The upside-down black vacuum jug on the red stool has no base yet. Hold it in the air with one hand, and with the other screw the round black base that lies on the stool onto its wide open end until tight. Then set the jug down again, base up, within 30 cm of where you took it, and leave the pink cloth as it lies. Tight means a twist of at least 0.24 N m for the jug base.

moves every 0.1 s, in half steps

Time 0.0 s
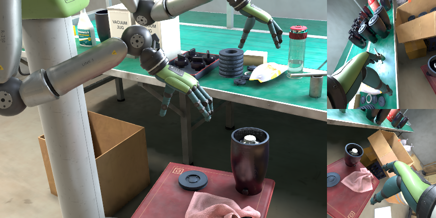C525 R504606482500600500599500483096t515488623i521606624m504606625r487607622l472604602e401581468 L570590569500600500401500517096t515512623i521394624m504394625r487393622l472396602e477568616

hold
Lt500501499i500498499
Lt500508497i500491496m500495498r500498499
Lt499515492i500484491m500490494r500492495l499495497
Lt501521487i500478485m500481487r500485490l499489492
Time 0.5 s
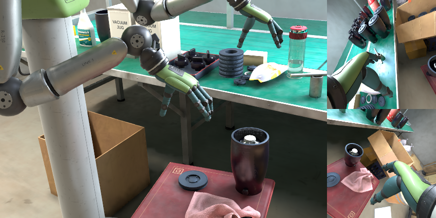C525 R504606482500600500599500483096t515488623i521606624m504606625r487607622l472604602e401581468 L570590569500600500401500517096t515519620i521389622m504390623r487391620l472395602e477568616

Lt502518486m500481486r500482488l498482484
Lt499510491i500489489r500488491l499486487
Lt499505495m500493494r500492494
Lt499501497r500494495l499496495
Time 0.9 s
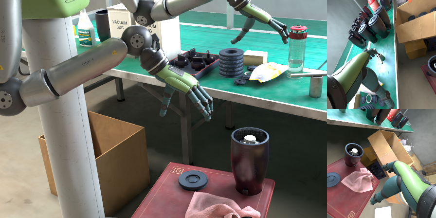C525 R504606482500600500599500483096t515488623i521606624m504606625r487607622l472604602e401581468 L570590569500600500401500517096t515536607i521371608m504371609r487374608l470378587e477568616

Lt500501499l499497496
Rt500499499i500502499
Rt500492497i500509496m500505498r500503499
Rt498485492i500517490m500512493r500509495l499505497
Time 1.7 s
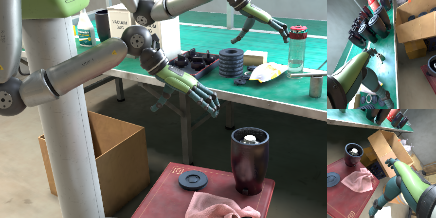C525 R504606482500600500599500483096t515465609i521628609m504626612r487625610l470620589e401581468 L570590569500600500401500517096t515537607i521370607m504370608r487369605l470377585e477568616

Rr500506495l499504495
Rt500499499i500500499m500503497l499503496
R497494495502500500500r500503497 L499506494500502500500
R493486487505500497500 L495514485500504500500
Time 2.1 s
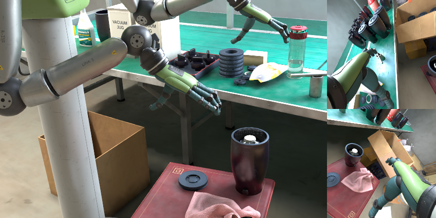C525 R504606482500600500599500483096t515464606i521629607m504630608r487631605l470623586e401581467 L570591568500600500402500518096t515537607i521370607m504370608r487369605l470376585e477568615

R492484483511502492500 L489528468500510500500
R492486483520502486500 L483542448500516498500
R496498491525504485500 L476554435500518498500
R504512499529506482500 L475558430500520498500
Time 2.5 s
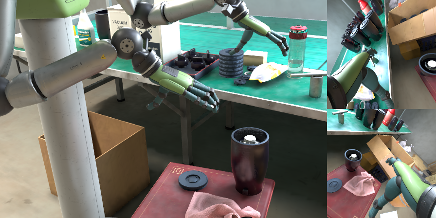C525 R503603479509599513598494481096t515464606i521630607m504630608r487631604l470623586e394580465 L566600558501600500404501528096t515537607i521370607m504370608r487369605l469376585e474570612

R508522509533508481500 L477562427500522498500
R504528509533508483500 L474564426498522498500
R502530508534508485500 L474562426498522498500e495506475
R502532508534510485500 L475562428500522498500e509496486
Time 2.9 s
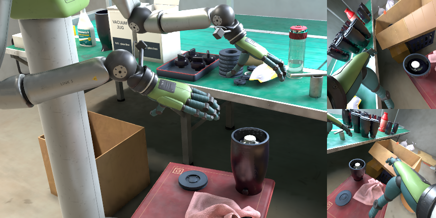C525 R504609482522591536595488473096t515464606i521630607m504630608r487631604l470623586e387578467 L561613542501600499410502543096t515537607i521370607m504370608r487369605l469376585e473572606

R499532506534512485500 L477562427500518498500e510496478
R497534505534512487500 L475564428498514498500
R496532499534512487500 L475560430498510498500
R493534497534512487500 L476558435
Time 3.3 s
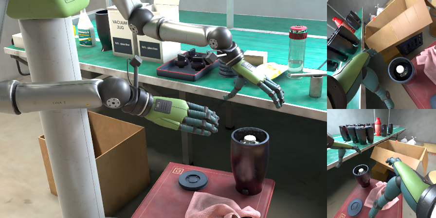C525 R504615484534576555591487461096t515464606i521630607m504630608r487631604l470623586e381577466 L556627526502600499415503553096t515537607i521370607m504370608r487369605l469376585e473572598

R493534493534512487500 L483546446500502500500
R492532489534514489500 L488528464
R492528489531514490500 L494514483
R492522489525512491500 L497506495
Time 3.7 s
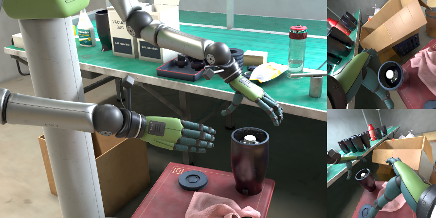C525 R503621483546557568586490450096t515464606i521630607m504630608r487631604l470623586e380572452 L553634518502600499416502554096t515537607i521370607m504370608r487369605l469376585e472572590

R492522481521512492500e560436357
R488526472523514491500e565446391
R481526469528514488500e553466438
R479528470532514487500 L500500500
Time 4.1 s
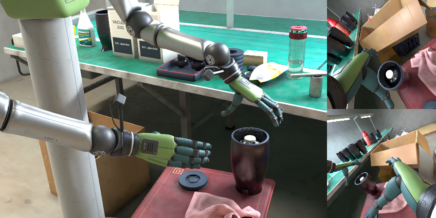C525 R500626478557541571580494440096t515464606i521630607m504630608r487631604l470623586e392561429 L553634518502600499416503554096t515537607i521370607m504370608r487369605l469376585e472572590

R480528471530514488500
R485524477524512489500
R491520486516508490500
R497512495509504496500
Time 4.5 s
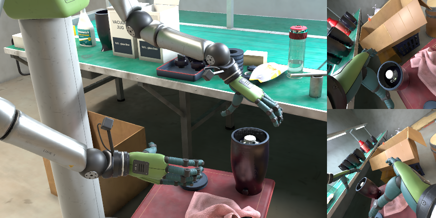C525 R497631473566522572574499433096t515464606i521630607m504630608r487631604l470623586e396562430 L553634518502600499416503554096t515537607i521370607m504370608r487369605l469376585e472572590

R500504498504502499500
hold
hold
L498520500t500496503i500504504m500503503r500504503l501504504
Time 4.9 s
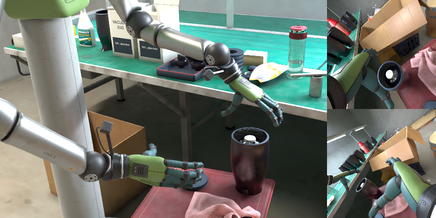C525 R497631473566521572574500432096t515464606i521630607m504630608r487631604l470623586e397563431 L553634518502600498416503554096t515537607i521370607m504370608r487369605l469376585e472572590

L498540500t500491508i500510508m500509508r500510508l502505506
L498552498t500490508i500506504m500505504r500506505l501503504
L500554498t500495503m500502500r500505504l501502502
L498546498t500502498i500502502m500502502l501503503
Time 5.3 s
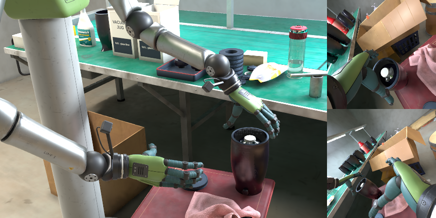C525 R497631473566521572573500432096t515464606i521630607m504630608r487631604l470623586e397563431 L553645518502600499416502554096t515528614i521377613m504376613r487377611l471381591e473572587

L498530500t500500499i500503503m500504504r500505503l501503503
L500514500t500499501m500504504r500504503
Li500504503m500505503
Lt500498502
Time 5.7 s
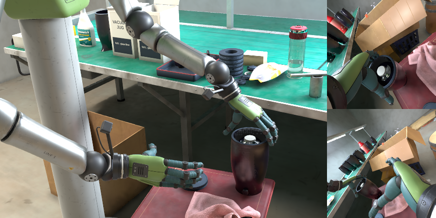C525 R497631473566521572573500432096t515464606i521630607m504630608r487631604l470623586e397563431 L553649518502600499416502554096t515528614i521381616m504380617r487381614l472384593e473572585

Lt500498501m500502501
Lt496501500
Lt495494504
Lt496486507
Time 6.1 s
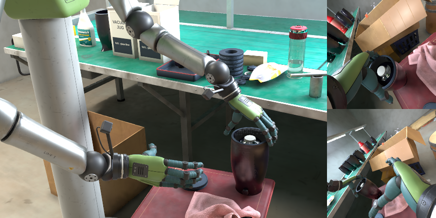C525 R497631473566521572574500432096t515464606i521630607m504630608r487631604l470623586e397563431 L553649518502600498416503554096t512526615i521382617m504382618r487381614l472384593e473572585

Lt494487505
Lt492481505
Lt493479505
Lt497480505
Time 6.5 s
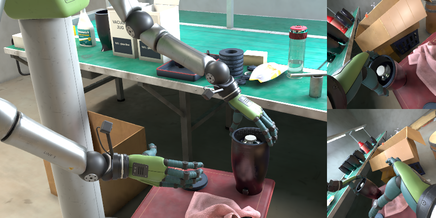C525 R497631473566521572574500432096t515464606i521630607m504630608r487631604l470623586e397563431 L553649518502600499416503554096t503508622i521382617m504382618r487381614l472384593e473572585

Lt499478504
Lt497478503
Lt495478502
Lt496482501
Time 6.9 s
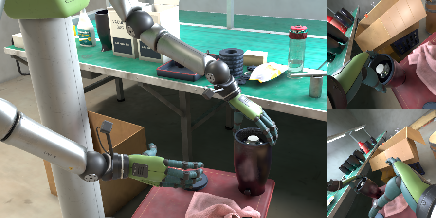C525 R497631473566521572574500432096t515464606i521630607m504630608r487631604l470623586e397563430 L553648518502600499416502554096t498501623i522376614m504377616r487381614l472384593e473571585

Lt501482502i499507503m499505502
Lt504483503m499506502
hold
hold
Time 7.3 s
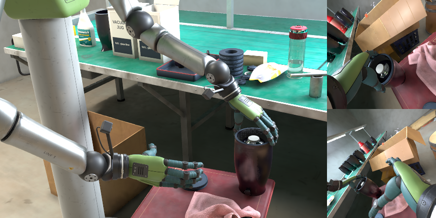C525 R497631473566521572574500432096t515464606i521630607m504630608r487631604l470623586e397563430 L553649518502600499416502554096t497500623i522377614m504377616r487380614l472384593e473571585

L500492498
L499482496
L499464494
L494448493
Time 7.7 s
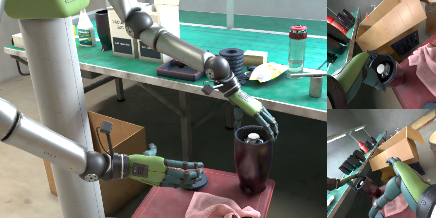C525 R497631473566521572574500432096t515464606i521630607m504630608r487631604l470623586e397563430 L553643517502600499416502554096t499493625i521380615m503379617r487381614l472384593e472572586

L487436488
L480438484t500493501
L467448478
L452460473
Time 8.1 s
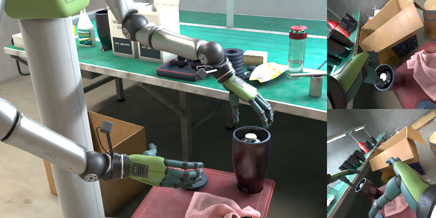C525 R497631473566521572574500432096t515464606i521630607m504630608r487631604l470623586e397563430 L547631513502600498416503554084t499482626i521383617m503383618r487381614l472384593e469574589

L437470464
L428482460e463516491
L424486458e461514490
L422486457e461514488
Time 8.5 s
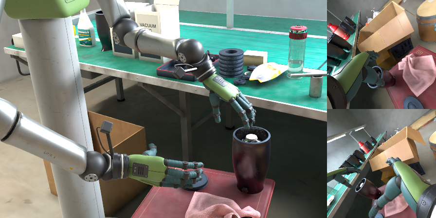C525 R497631473566521572574500432096t515464606i521630607m504630608r487631604l470623586e397563431 L531626504502600498416503554084t499482626i521383617m503383618r487381614l472384593e460578587

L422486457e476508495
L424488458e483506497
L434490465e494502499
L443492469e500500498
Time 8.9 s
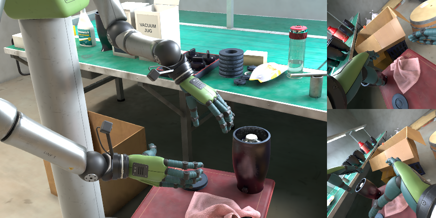C525 R497631473566521572574500432096t515464606i521630607m504630608r487631604l470623586e397563431 L515624496502600499416503554084t499482626i521383617m503383618r487381614l472384593e456579586

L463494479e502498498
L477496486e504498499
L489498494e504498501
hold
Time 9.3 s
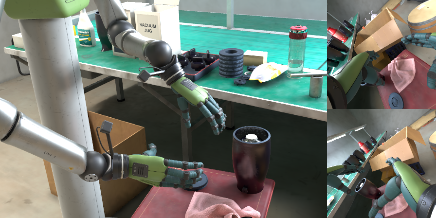C525 R497631473566521572574500432096t515464606i521630607m504630608r487631604l470623586e397563430 L511623493502600499416503554084t499482626i521383617m503383618r487381614l472384593e457579586

hold
hold
L514504507t514537493i500501501m501501501r500502501l500502502
L530508518t516544489i500496497m501495497r500496497l499497497
L554514532t511544485i500490492m501490492r500492494l498493493
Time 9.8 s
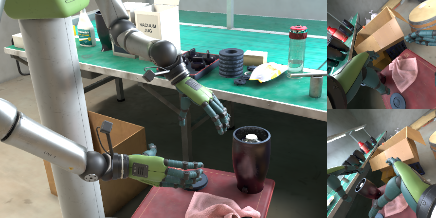C525 R497631473566521572574500432096t515464606i521630607m504630608r487631604l470623586e397563431 L515624496502600499416502554096t513516620i521382616m504381617r487380613l472384593e458579587

L572518542t504528484i500487490m500489491r500488490
L586522550t501514489m500491493r500492493
L591522553t502506494m500495496r500495495l499496495
L591522553t501502497l499497496
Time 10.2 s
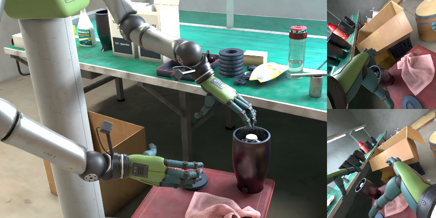C525 R497631473566521572573500432096t515464606i521630607m504630608r487631604l470623586e397563431 L534629507502600499416502554096t515536607i521370607m504370609r487370605l470377586e466576592

L588524551
L588522551
L579520547
L561514537
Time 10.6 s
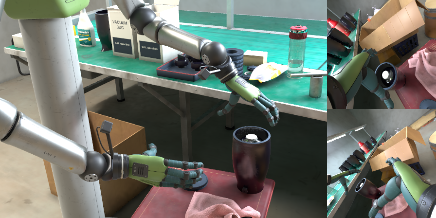C525 R497631473566521572573500432096t515464606i521630607m504630608r487631604l470623586e397563431 L552634517502600499416502554096t515536606i521370607m504370608r487369604l470377586e476571595

L537510523
L518504510
hold
hold
hold
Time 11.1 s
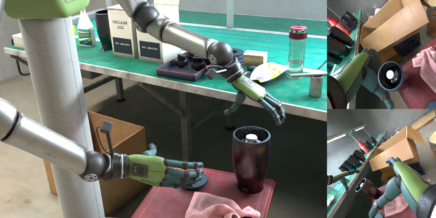C525 R497631473566521572574500432096t515464606i521630607m504630608r487631604l470623586e397563431 L555634519502600498416503554096t515536606i521370607m504370608r487369604l470377586e478569595

hold
L496520499t500497503i500503503m500503503r500503503l501503504
L494540499t500492507i500509507m500508507r500508508l502505506e498500490
L494554499t500490509i500508506m500507506r500507506l501503503e499500486
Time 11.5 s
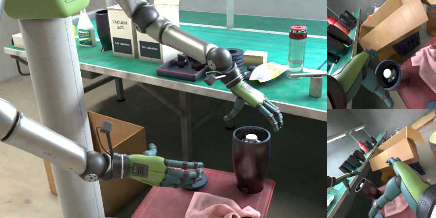C525 R497631473566521572573500432096t515464606i521630607m504630608r487631604l470623586e397563431 L555640519502600499416502554096t515532610i521375612m504374612r487374609l471381590e478569594

L496556501t500495504i500503501m500501500r500505505l501501501
L496544499t500503498i500501501m500502501r500502502l500502502
L498530500t500501500i500503503m500505504r500505504l501503503
L500514500t500499501i500502503m500504504
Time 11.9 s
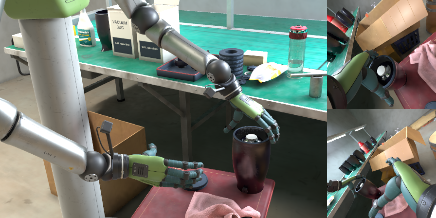C525 R497631473566521572573500432096t515464606i521630607m504630608r487631604l470623586e397563431 L554649520502600499416502554096t515530612i521379614m504379616r487379613l472383593e478569590

Li500504504m500505504l500502502
Lt500497502i500503502
Lt500497502m500502501
Lt494501501i500502501
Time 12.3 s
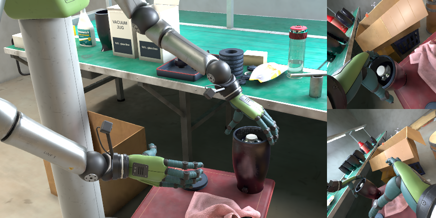C525 R497631473566521572574500432096t515464606i521630607m504630608r487631604l470623586e397563431 L554649519502600498416503554096t515526615i521382617m504382618r487381615l472385594e478569589

Lt492493504
Lt490485506
Lt490484505
Lt494480505
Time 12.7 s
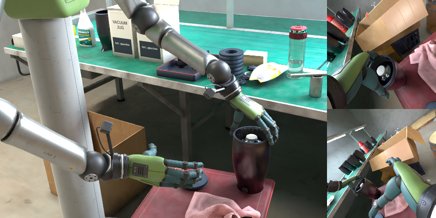C525 R497631473566521572574500432096t515464606i521630607m504630608r487631604l470623586e397563430 L554649519502600499416503554096t502514621i521383617m504382618r487381615l472385594e478569589

Lt498472505
Lt500472505
Lt500472503
Lt499475501i500505502
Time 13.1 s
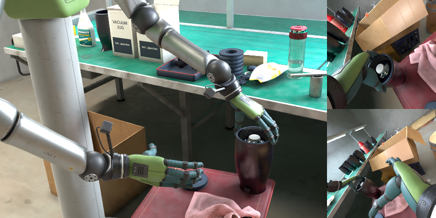C525 R497631473566521572574500432096t515464606i521630607m504630608r487631604l470623586e397563430 L554649519501600499416502554096t499499623i522377614m504378617r487381615l472385594e478569589

Lt500478501i499508503m500505501
Lt501480502i499510505
Lt503481502m499507502
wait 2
L500494500
